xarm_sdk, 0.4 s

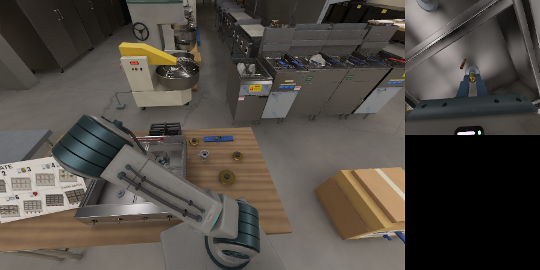R 392 193 105, -1 0 -100, -68 -74 0, 15. Base. Head -21 46. Camera -2 121 855, 64 -25 -72, -36 -93 0
arm.set_servo_cartesian([391.7, 193.4, 104.6, 179.8, 0.5, -42.7])
arm.set_gripper_position(114)
base.move(0.0, 0.0, 0.0)
head.move(-21.3, 46.3)

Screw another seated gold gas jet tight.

arm.set_servo_cartesian([393.6, 195.2, 104.5, 179.7, 0.5, -100.1])
arm.set_gripper_position(0)
base.move(-0.1, 0.0, 0.0)
